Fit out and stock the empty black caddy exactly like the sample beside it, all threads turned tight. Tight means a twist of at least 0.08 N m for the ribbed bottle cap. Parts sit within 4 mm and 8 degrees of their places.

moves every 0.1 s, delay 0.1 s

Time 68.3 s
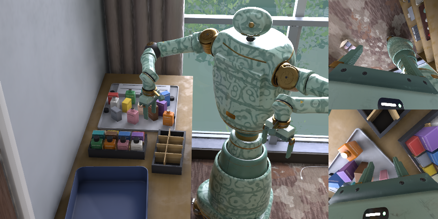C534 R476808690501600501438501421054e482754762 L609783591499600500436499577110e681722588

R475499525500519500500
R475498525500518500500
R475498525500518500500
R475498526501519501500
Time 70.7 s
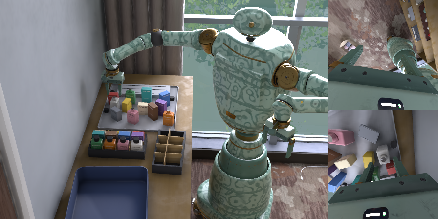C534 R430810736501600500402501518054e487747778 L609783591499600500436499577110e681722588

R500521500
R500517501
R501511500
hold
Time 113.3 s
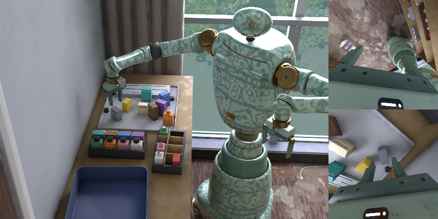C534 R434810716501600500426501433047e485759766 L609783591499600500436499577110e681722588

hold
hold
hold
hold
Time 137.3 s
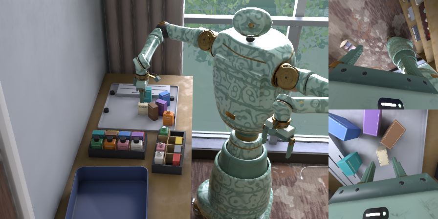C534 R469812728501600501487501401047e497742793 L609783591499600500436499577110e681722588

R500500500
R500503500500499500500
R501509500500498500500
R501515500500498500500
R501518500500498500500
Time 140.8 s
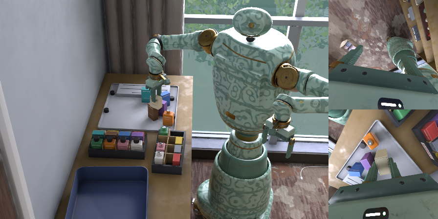C534 R488797703500600501436501423031e487753774 L609783591499600500436500577110e681722588

R515499481499519500500
R515500481500519499500
R515499481500519499500
R515499481500519500500
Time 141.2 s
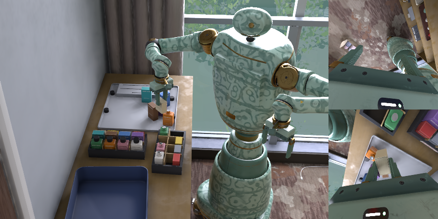C534 R494797695501600501417501445031e483754764 L609783591499600500436500577110e681722588

R515499481500519500500
R515499481499519500500
R515499482499519500500e497501476
R515499482500519500500
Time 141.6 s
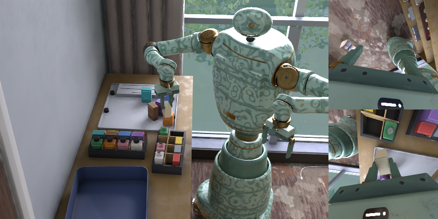C534 R500797686500600501404501471031e480753754 L609783591499600500436500577110e681722588

R515499481500519500500
R516499479500519500500
R519499476499519499500
R521506473499513500500
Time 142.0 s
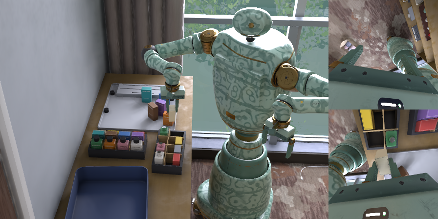C534 R507796677500600501400500500031e479752742 L609783591499600500436500577110e681722588

R522515472500505500500e507514464
R516521480
R507524491
R502517498
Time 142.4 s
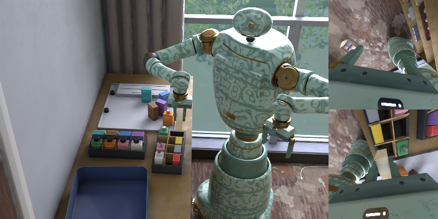C534 R515804666500600502401500512031e481759728 L609783590499600500436499577110e681722588

hold
hold
R500500501
hold
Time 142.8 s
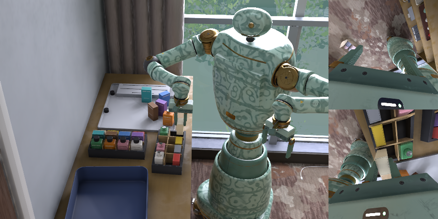C534 R516807665500600501401500512031e482760728 L609783590499600500436499577110e681722588

R499500500
R498500499500501500500
R499503500
R499505500
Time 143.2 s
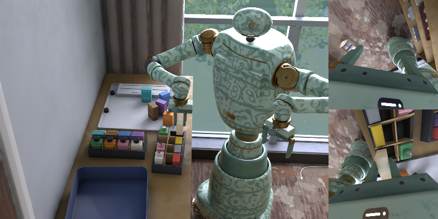C534 R515807665501600501401500512031e482760728 L609783591499600500436499577110e681722588

R500506500
R500506500
hold
R500501501
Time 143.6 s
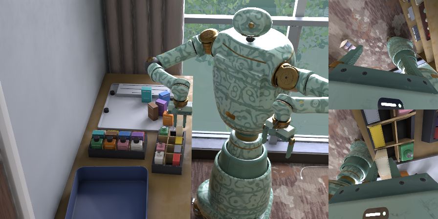C534 R515810665501600501401501512031e482762729 L609783591499600500436499577110e681722588

hold
hold
R500504499
R500511499
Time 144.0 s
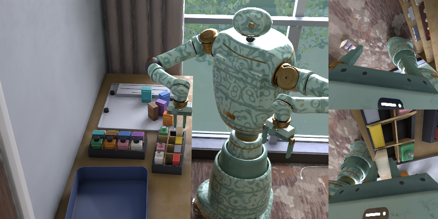C534 R515810665501600501401500512031e483763729 L609783591499600500436499577110e681722588

R501517500
R501520500e508517504
R501520500
R501517501
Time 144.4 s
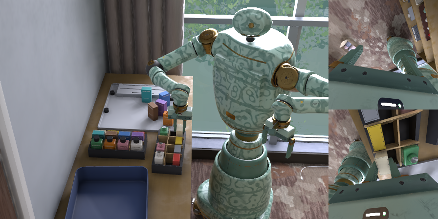C534 R515818665501600501401501512031e486769730 L609783591499600500436499577110e681722588

R501513501
R500507500
hold
hold
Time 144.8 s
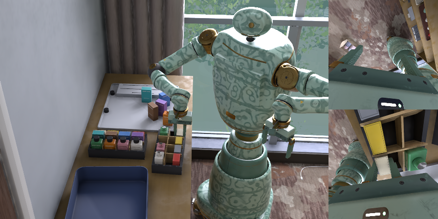C534 R515823665501600501401500512031e487771731 L609783591499600500436499577110e681722588

hold
R500500500
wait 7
R500500500500500500506
hold
hold
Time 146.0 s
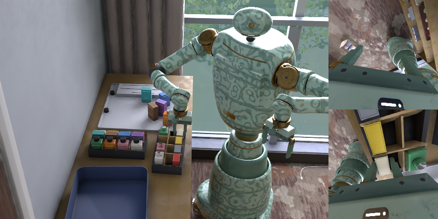C534 R515823665501600501401500512037e487771731 L609783591499600500436499577110e681722588

hold
R501497501
R501489501
R500479501
R498467501
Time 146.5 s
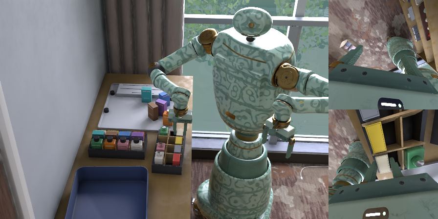C534 R515820665501600501401501512037e486770731 L609783591499600500436499577110e681722588

R494462504
R484470512500500500500
R472483520500499500500e493489529
R463496526500497500500e497498538
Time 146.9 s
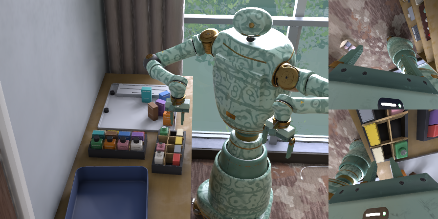C534 R508806670500600501401500512037e481759736 L609783590499600500436499577110e681722588

R458504528500495500500e500501542
R456506529500493500500e503501541
R457506529500491500500e505500538
R457506530500491500500
